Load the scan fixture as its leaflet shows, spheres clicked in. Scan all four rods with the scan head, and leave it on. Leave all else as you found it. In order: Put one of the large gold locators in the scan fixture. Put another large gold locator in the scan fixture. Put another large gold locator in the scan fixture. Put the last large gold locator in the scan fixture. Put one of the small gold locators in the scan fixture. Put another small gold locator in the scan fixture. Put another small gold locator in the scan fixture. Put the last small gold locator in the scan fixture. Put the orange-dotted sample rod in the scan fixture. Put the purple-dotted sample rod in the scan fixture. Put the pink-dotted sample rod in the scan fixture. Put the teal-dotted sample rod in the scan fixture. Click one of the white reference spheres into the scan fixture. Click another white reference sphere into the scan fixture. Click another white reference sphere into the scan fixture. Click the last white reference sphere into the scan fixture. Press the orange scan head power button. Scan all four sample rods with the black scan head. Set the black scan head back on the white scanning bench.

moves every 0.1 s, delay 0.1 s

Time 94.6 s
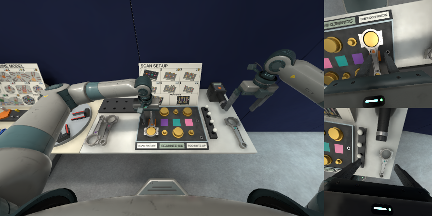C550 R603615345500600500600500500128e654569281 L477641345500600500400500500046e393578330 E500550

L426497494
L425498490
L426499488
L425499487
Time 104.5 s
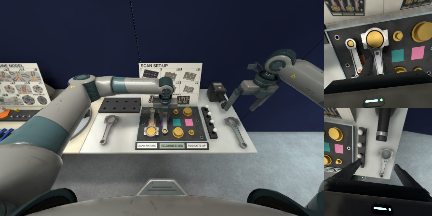C550 R603615345500600500600500500128e654569281 L503647352500600501600500500046e419574340 E500550

hold
L497494499
L495484498e497488502
L485476497
L469475494
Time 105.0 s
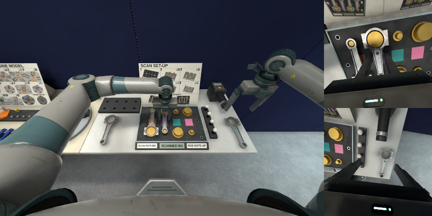C550 R603615345500600500600500500128e654569281 L503646352500600500600500500046e418573340 E500550

L452480493
L440488490
L433494490
L431498489499500500500
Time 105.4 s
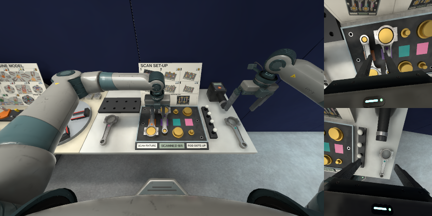C550 R603615345500600500600500500128e654569281 L490639350500600501600500500046e406568338 E500550

L431499489
L432499489
L431499489
L431499489e442492461
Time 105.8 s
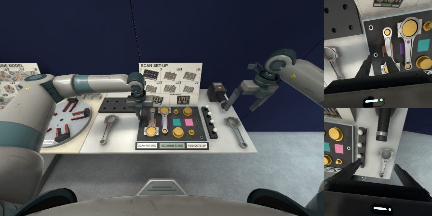C550 R603614345500600500600500500128e655569281 L469639347500600500600500500046e385567329 E500550

L431499488e444491458
L431499489e446490455
L431499489
L431499489
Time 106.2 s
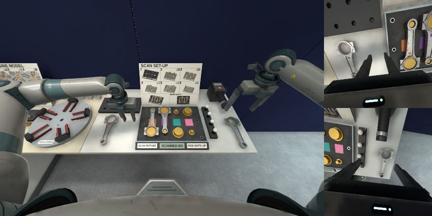C550 R603615345500600500600500500128e655569281 L447639344500600500600500500046e367564315 E500550

L432500489
L435501489
L444505491
L456510493
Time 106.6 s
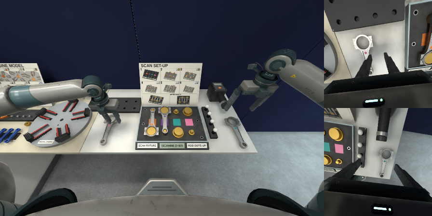C550 R603615345500600500600500500128e655569281 L428639341500600500600500500046e352562299 E500550

L471512495
L484509497
L494505498
hold
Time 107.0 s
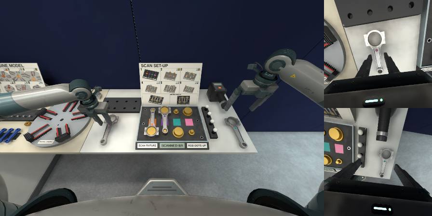C550 R603614346500600500600500500128e655569282 L414642339500600500600500500046e346562289 E500550

hold
hold
L500505499
L500512499
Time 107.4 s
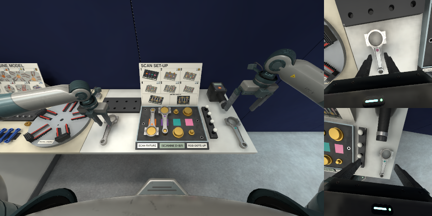C550 R603615346500600500600500500128e655569282 L413643339500600500600500500046e346562289 E500550

L499521499
L499527499
L500527499
L500523499e503508503
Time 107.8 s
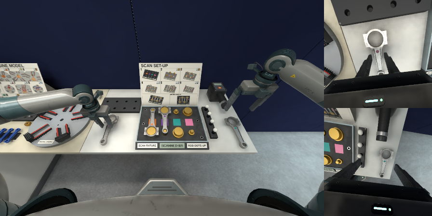C550 R603615346500600500600500500128e655569282 L413649339500600500600500500046e346565289 E500550

L500515499e502503503
hold
hold
L500499499500500500460
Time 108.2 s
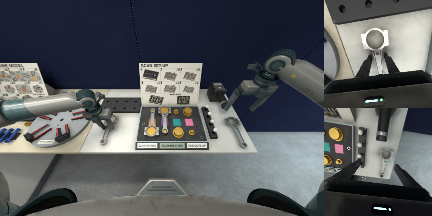C550 R603615346500600500600500500128e655569282 L413655339500600500600500500046e347566290 E500550

L500499499500500500460
L500499499500500500460
L500499499500500500490
L500497499500500500490
L500487499500500500490
L500474499
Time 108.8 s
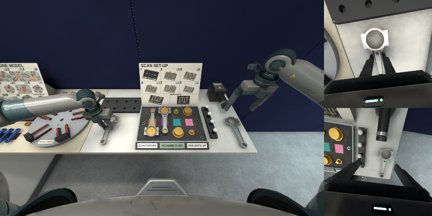C550 R603614346500600500600500500128e655569282 L413654339500600500600500500032e347566290 E500550

L501455500501500500500
L505441500
L522445501
L542456503
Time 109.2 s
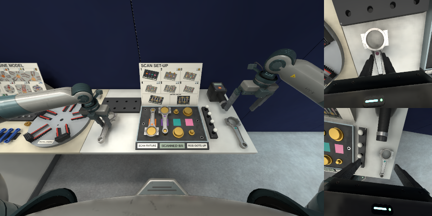C550 R603614345500600500600500500128e655569281 L414644338500600500600500500032e346562289 E500550

L560474505
L569486507e542502557
L572494507e547502558
L573497506
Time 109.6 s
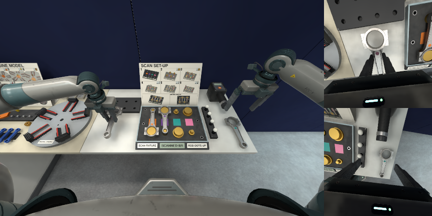C550 R603615346500600500600500500128e655569282 L429634340500600500600500500032e354560302 E500550

L573497506
L574497506
L574497506
L573497506
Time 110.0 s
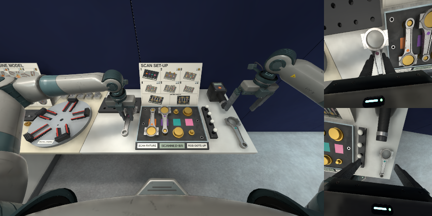C550 R603614345500600500600500500128e655569281 L452633342499600500600501500032e371562319 E500550

L573497506
L572497506
L573498506e568503530
L573497506e569502526
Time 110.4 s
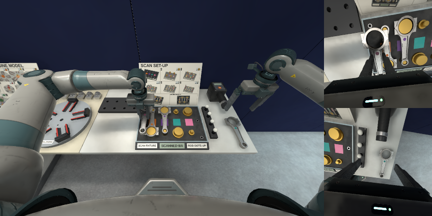C550 R603614345500600500600500500128e655569281 L473633345499600499600501500032e392564333 E500550

L573497506e570501522
L572497506e571501518
L572497507e572500514
L572497507e572500510
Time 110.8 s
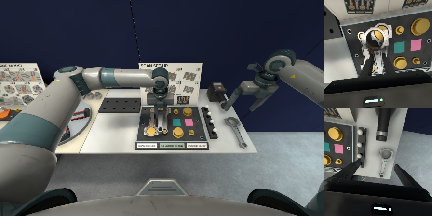C550 R603615345500600500600500500128e654569281 L499634347499600499600501500032e415565341 E500550

L572497506e573500506
L572497506e573499502
L569499506e570500498
L564502506e567501495
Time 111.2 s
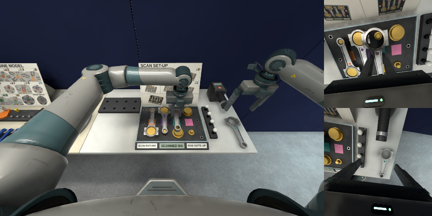C550 R603615345500600500600500500128e654569281 L523633349499600499600501500032e438564343 E500550

L550509504e552506493
L534514503e535510493
L517512502e518509495
L506507501e510505498
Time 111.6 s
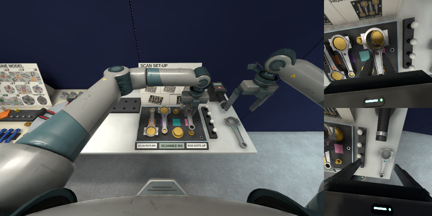C550 R602615345500600500600500500128e654569281 L541636351499600499600501500032e456566341 E500550

hold
hold
hold
hold
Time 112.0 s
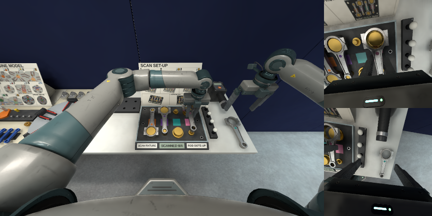C550 R602614345500600500600500500128e654568281 L543638352500600500600500500032e458567341 E500550

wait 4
L498497499
L497497499
hold
hold
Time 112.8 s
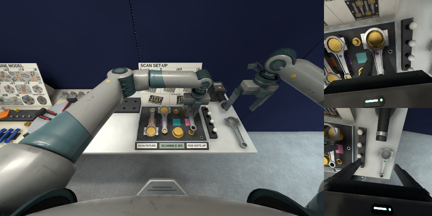C550 R603614345500600500600500500128e654568281 L542638352500600500600500500032e458567341 E500550

L499497499
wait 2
L499503499
L499509499
L499513498
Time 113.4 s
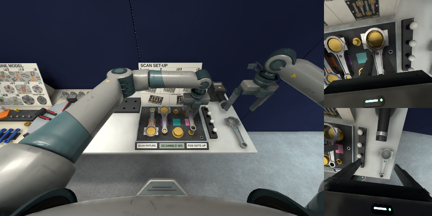C550 R603614345500600500600500500128e654568281 L542639352500600500600500500032e458567341 E500550

L499512498
L499510499
L499509499
L499508499
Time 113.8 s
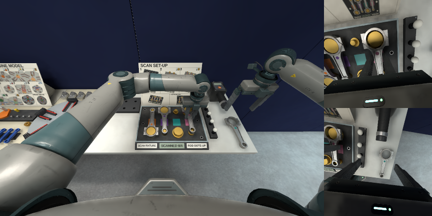C550 R603614345500600500600500500128e654568281 L542644351500600500600500500032e458570341 E500550

L499506499
L499503499
hold
hold
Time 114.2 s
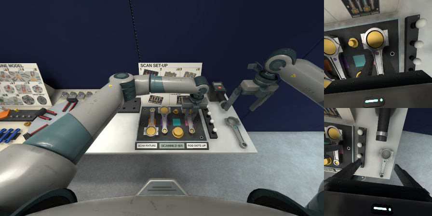C550 R603614345500600500600500500128e654568281 L542647351500600500600500500032e458572340 E500550

hold
L499499499501500500514
hold
hold
hold
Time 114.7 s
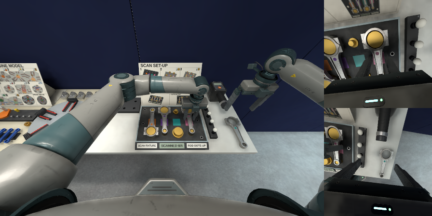C550 R603614345500600500600500500128e654568282 L542647352500600500600500500046e458572340 E500550

R500500499500500500460 L499497499
R504508495500500500460 L499487499
R509518489500500500460 L499473499
R516532482500500499460 L497455499
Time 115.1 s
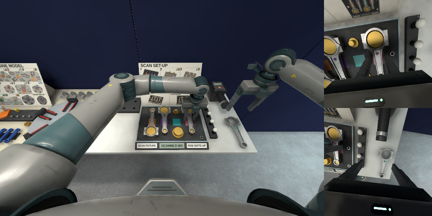C550 R603615345500600500600500500092e654569281 L542646352500600500600500500046e458571340 E500550

R522543478501501499463 L492444498
R525550475 L474447498e476468508
R525551476e513495462 L454459497
R519546480 L437474497
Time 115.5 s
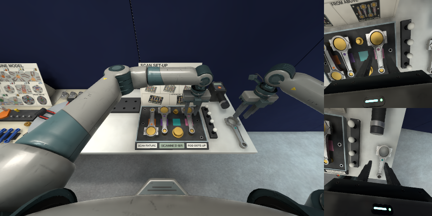C550 R609627339500600500600500499046e658569271 L540631352500600501600500500046e455563342 E500550

R512537486500500500500 L428484496499500500500
R506524492 L424491496
R503513496 L423493495
L423493495
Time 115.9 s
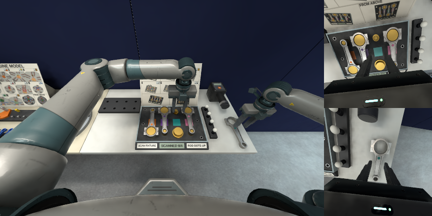C550 R614641334500600500600500499046e661569263 L520624351500600501600500500046e434559344 E500550

L423493495
L423493495
L423494495
L423494495
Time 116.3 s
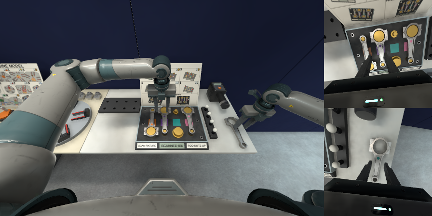C550 R615643334500600500600500499046e661569263 L496622350501600501600499500046e411558340 E500550

L424494495
L424493495e433494467
L424493495e435494463
L424493496e436493459
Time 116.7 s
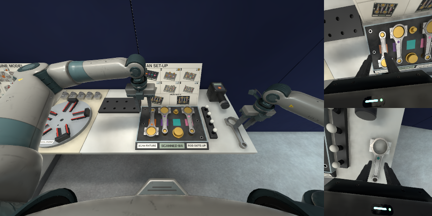C550 R615643334500600500600500499046e661569263 L472621349500600501600500500046e388558331 E500550

R499499499 L424493496e440495456
L424493495e443494453
L424493495
L424493495
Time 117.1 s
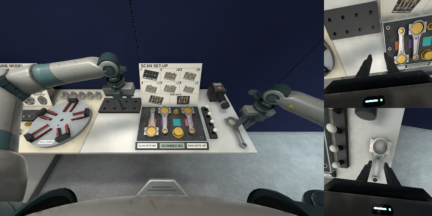C550 R615643334500600500600500499046e661569263 L448619348500600500600500500046e368556317 E500550

L424494495
L426493496
L430494496
L440494496
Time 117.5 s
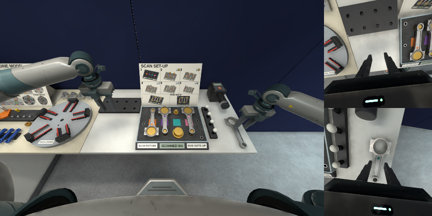C550 R615643334500600500600500499046e661569263 L424617346500600500600500500046e352555300 E500550

L452496496
L470497497
L485498499
hold
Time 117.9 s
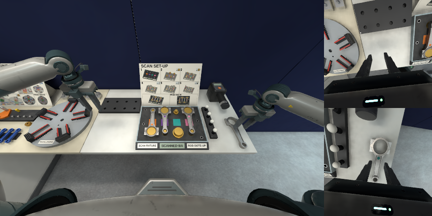C550 R615643334500600500600500499046e662569263 L407616346500600500600500500046e344554288 E500550

hold
hold
hold
hold
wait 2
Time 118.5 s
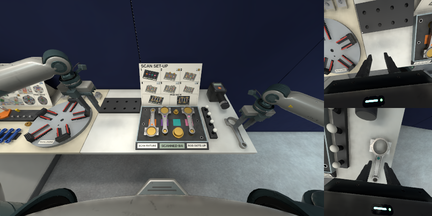C550 R615643334500600500600500499046e661569263 L405615346500600500600500500046e344554287 E500550

L501499499
hold
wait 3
R500505499
R500512500
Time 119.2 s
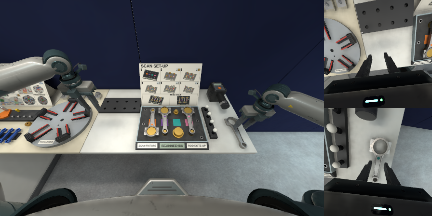C550 R615643334500600500600500499046e661569263 L406615346500600500600500500046e344554287 E500550

R500521499
R500527499
R500527499
R500523499
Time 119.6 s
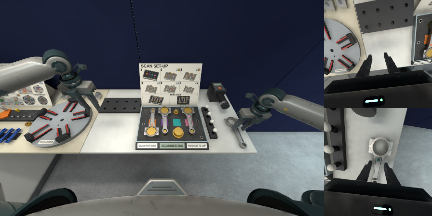C550 R616650335500600500600500499046e661571263 L406615346500600500600500500046e344554287 E500550

R500515499
R500507499500500500460
R500502499500500500460
R499499499500500500460
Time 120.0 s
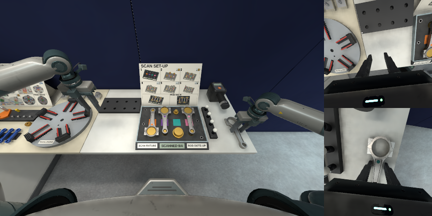C550 R616655335500600500600500499033e660573264 L406615346500600500600500500046e344554287 E500550

R500499499500500500490
R500499499500500500490
R500499499500500500490
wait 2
R500497499
R500487499
R499473499
R499456500
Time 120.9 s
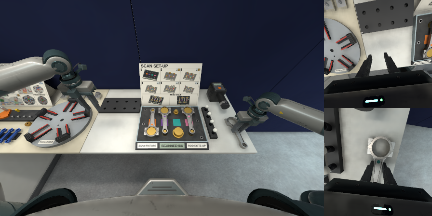C550 R616654334500600499600500499032e660573264 L406615346500600500600500500046e344554287 E500550

R497445500501502500500
R489448500501512500500
R479457502501524500500
R469472503500535500500
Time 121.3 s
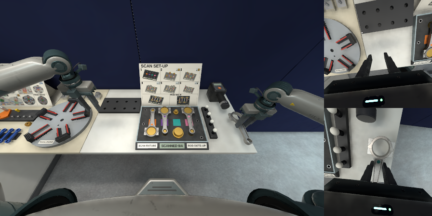C550 R614639335500600500600500492032e661569263 L406615346500600500600500500046e344554287 E500550

R461484504500540500500
R457492504500542500500
R456495504501542500500
R456496504501542500500
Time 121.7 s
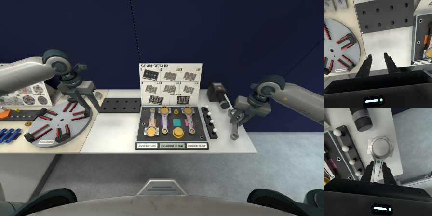C550 R602634336500600500587499451032e658572271 L406615346500600500600500500046e344554287 E500550

R456497503501543500500
R455497504500543500500e479519536
R455498504500543500500
R455497504500543500500
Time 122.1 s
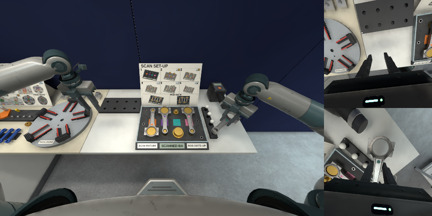C550 R588634337500600500554500416032e652579281 L406615346500600500600500500046e344554287 E500550

R456497504501543500500e476510536
R456497503501542500500e478501536 Le500497501
R456497503501542501500e477496536
R455497503501542501500e476494536
